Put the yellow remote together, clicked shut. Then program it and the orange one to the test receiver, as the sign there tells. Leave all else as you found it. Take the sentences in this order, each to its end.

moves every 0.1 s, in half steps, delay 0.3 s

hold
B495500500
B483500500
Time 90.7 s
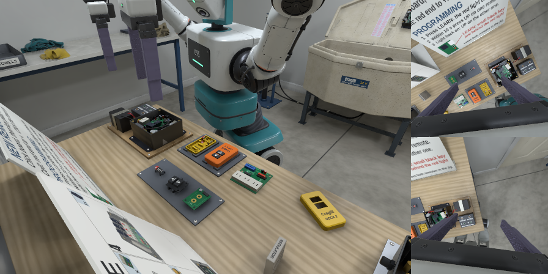C533 R421557446500600500460500592128e437504518 L466550378500600500460500592128e538503372

B471500500
B468500500
B477500500
hold
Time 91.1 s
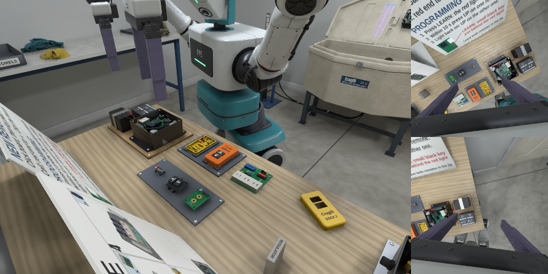C533 R427557448500600500460500592128e443504520 L472551381500600500460500592128e544503375

hold
hold
hold
hold
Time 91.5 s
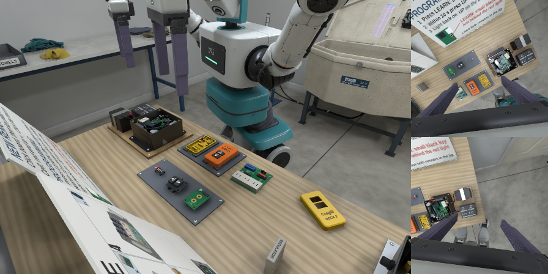C533 R432557451500600500460500592128e449504523 L477551383500600500460500592128e550503377

hold
hold
hold
R496500508 L505508489500498500460
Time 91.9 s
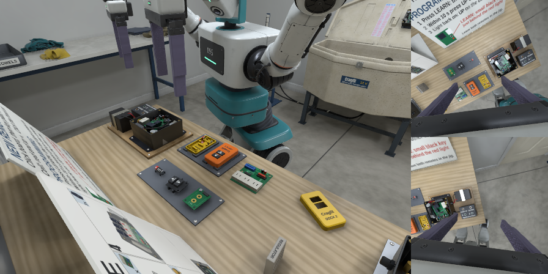C533 R432557451500600500460500592128e449504523 L477551383500600500460500592128e549503377

R491500519 L508520477500494500460
R484500533 L514536458500490500460
R479500547 L521548441500488500460
R474500560 L526560430500486500460
R470500568e491500563 L527566424500482500470
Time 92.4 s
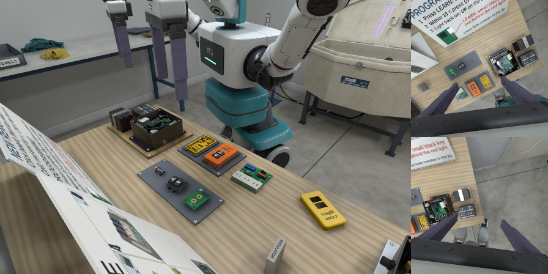C533 R431557454500600500460500592128e447504527 L478554379500600500457500590105e552506375

R468500572e494502563 L527570424500482500500
R469500571e493506559 L527574427500482500500
R472500564e496508552 L524578431497482500500
R475498555e497508541 L522578435497484500500
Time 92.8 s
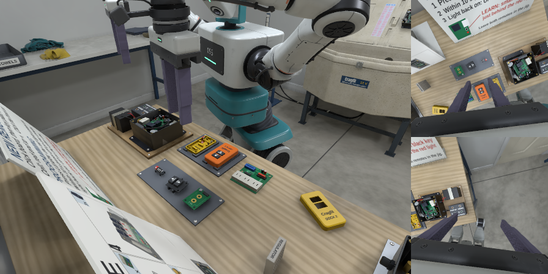C533 R425557468500600499460500592128e445504541 L484567364500600501446499584050e558516367

R482500537e498506528 L519576444500484500500
R489500523 L516572454500486500500
R495500511 L510556469497490500500
L506534484497494500500
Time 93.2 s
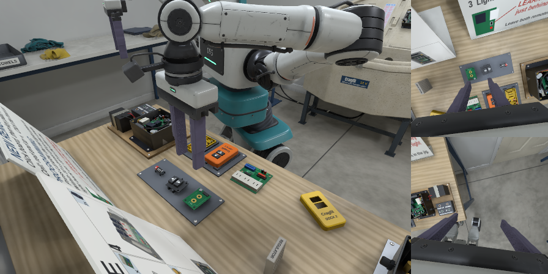C533 R419557480500600500460500592128e445506549 L489583350500600500437500578050e562525363

L503514493
L500504497
L500500500
hold
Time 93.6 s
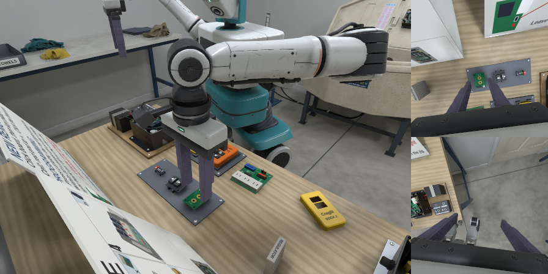C533 R418557483500600500460500592128e444506552 L491595343500600500431500572050e564532360

L500500500500498500500
L498508501
L496516501500498500500
L496522501500496500500
L497526500
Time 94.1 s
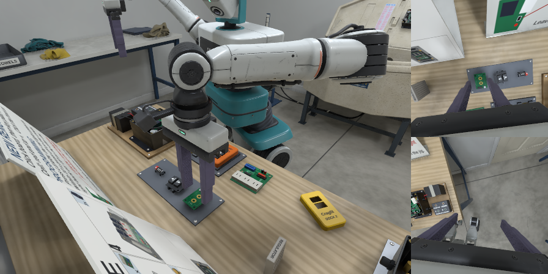C533 R418557483500600500460500592128e444506551 L491596343500600500430500571050e564532360

L498522501
L498514501
L500506500
hold
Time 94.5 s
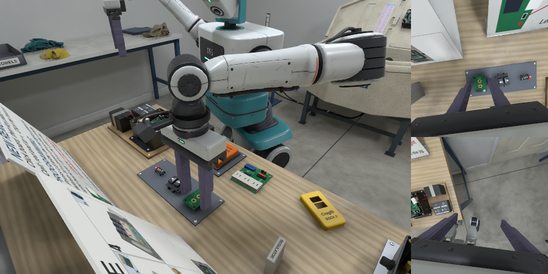C533 R418557483500600500460500592128e444506551 L490601343500600500429500570050e564533359

hold
L500500500500500500485
hold
hold
hold
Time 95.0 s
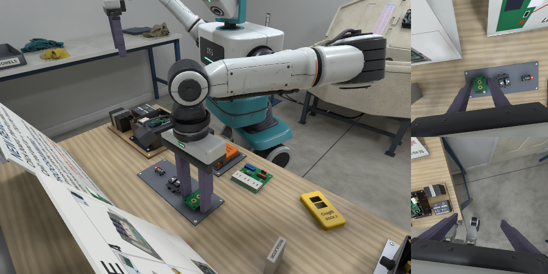C533 R418557483500600500460500592128e444506551 L490602343500600500429500570050e564533359

hold
hold
L500490503
L500478510
L499470533
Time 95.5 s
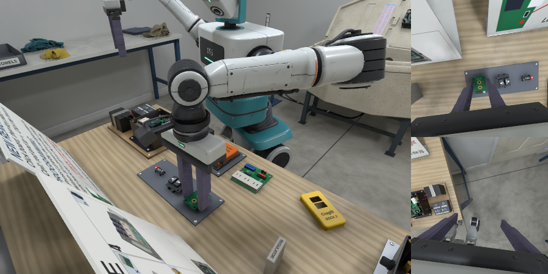C533 R418557483500600500460500592128e444506551 L490602343500600500429500570037e564533359

L500468559
L498476587
L497488610
L498496622
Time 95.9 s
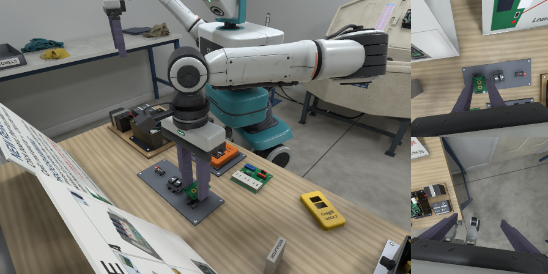C533 R418557483500600500460500592128e444506551 L490596350500600500429500570037e565531360

L499500623
L498504614503502500500
L498510600
L499514572
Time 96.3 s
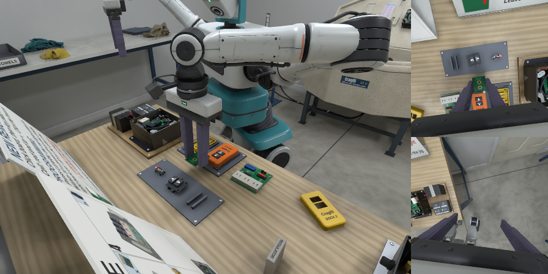C533 R418557483500600500460500592128e444506551 L490595372500600499429501570037e565527362

L500514544
L498512521
L499512506
hold
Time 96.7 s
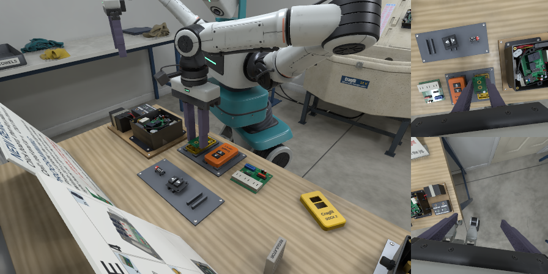C533 R418557483500600500460500592128e444506551 L490597392500600499429501571037e560518366

hold
hold
L497504500
L494508499
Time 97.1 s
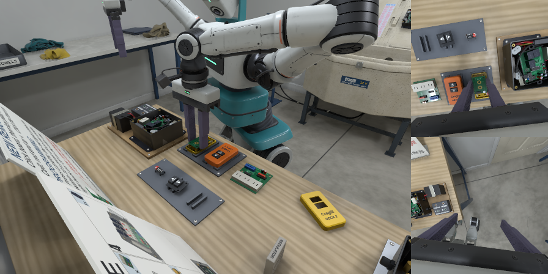C533 R418557483500600500460500592128e444506551 L490599393500600500429500571037e559519366

L496506501
L498502501
L500502500
L500502497
hold
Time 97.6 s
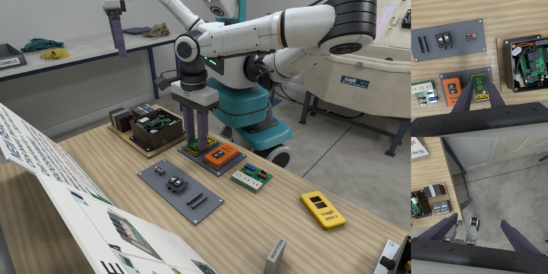C533 R418557483500600500460500592128e444506551 L489600393500600500429500571037e558518366

L502500499
L504500502
L502502503
L498504501
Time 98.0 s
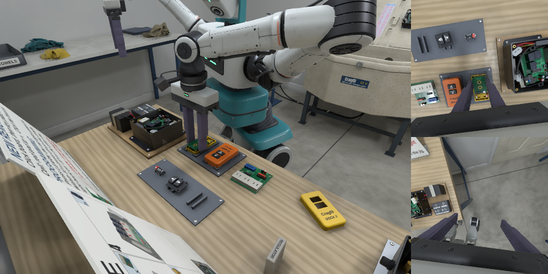C533 R418557483500600500460500592128e444506551 L489600392500600500429500571037e558519366

L497506500
hold
hold
hold
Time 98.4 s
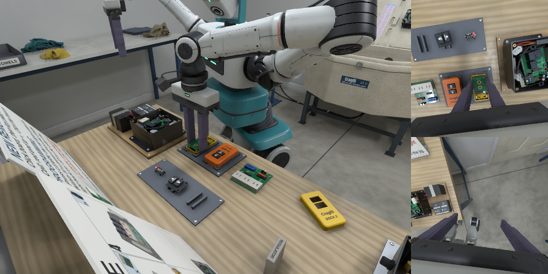C533 R418557483500600500460500592128e444506551 L490601393500600500429500571037e558519365

L500502500
L500500500500500500505
hold
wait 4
L500498500
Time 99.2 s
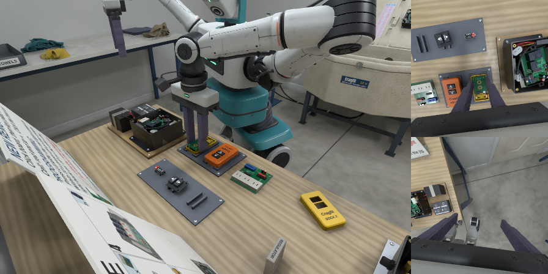C533 R418557483500600500460500592128e444506551 L490601393500600500429500571042e558519366

L500492500
L500486500
L500490500
L502496499
hold
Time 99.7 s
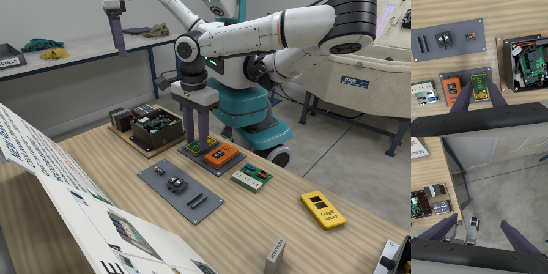C533 R418557483500600500460500592128e444506551 L490599393500600500429500571042e559518366

L500500500500500500474
hold
hold
hold
hold
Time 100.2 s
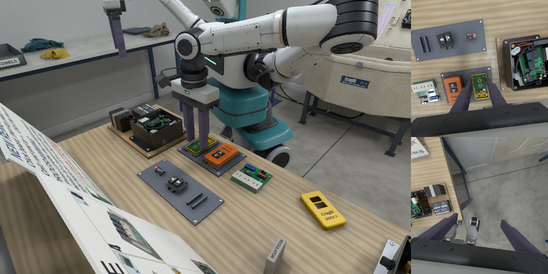C533 R418557483500600500460500592128e444506551 L490599393500600500429500571042e559518366

hold
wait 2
L500504500
L501510502
L501514502
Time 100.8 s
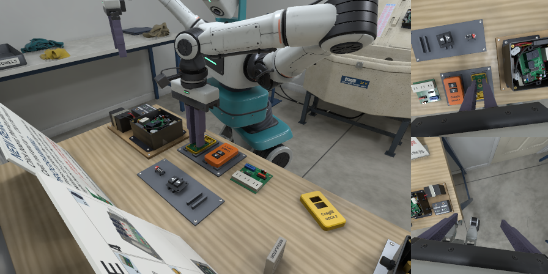C533 R418557483500600500460500592128e444506551 L490599393500600500429500571016e559518366

L500516500
L500518500
L500524500
L500530500
